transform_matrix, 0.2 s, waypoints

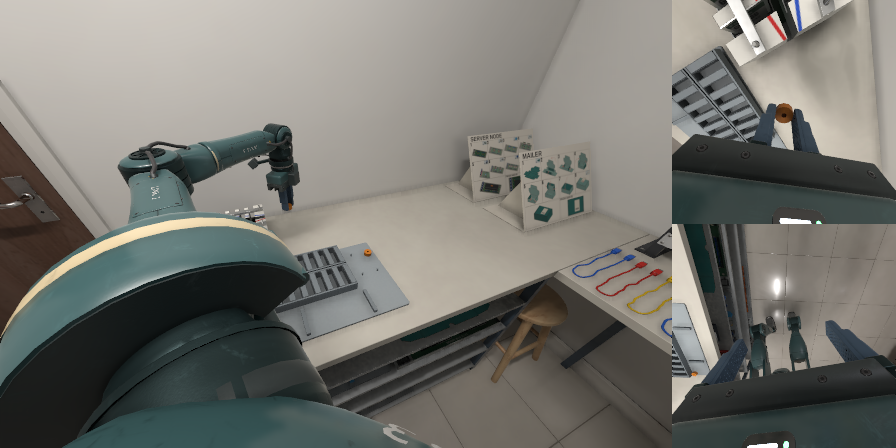R 398 -124 313, 0 0 -100, 0 -100 0, 110. L 320 662 167, 0 -1 -100, 81 58 0, 23. Base. Head 54 36. Camera 81 71 538, 48 65 -59, 81 -59 0
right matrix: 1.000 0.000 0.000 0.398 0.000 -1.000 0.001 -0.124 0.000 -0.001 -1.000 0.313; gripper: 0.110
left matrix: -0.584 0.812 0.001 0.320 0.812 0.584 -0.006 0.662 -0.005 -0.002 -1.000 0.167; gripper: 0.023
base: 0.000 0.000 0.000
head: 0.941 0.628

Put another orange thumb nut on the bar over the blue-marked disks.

right matrix: 1.000 0.000 0.000 0.398 0.000 -1.000 0.000 -0.124 0.000 0.000 -1.000 0.313
left matrix: -0.850 0.527 -0.005 0.301 0.527 0.850 -0.001 0.699 0.003 -0.004 -1.000 0.167; gripper: 0.000
head: 0.939 0.628
